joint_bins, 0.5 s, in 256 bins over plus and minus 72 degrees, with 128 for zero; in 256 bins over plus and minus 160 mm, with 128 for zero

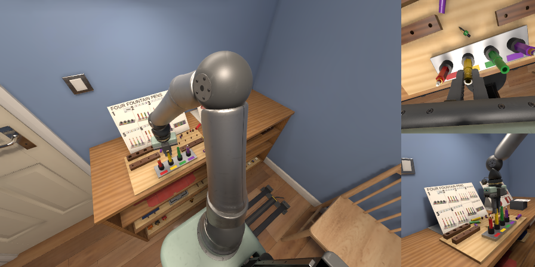R joints 28 16 37 124 -14 44 32, 436 29 124, 0 0 -100, -24 -97 0, 12. Torso joints 476. Base. Camera 1 107 690, 59 -37 -71, -53 -85 0

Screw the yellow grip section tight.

111 125 108 128 136 127 226 22 128 128 128 128
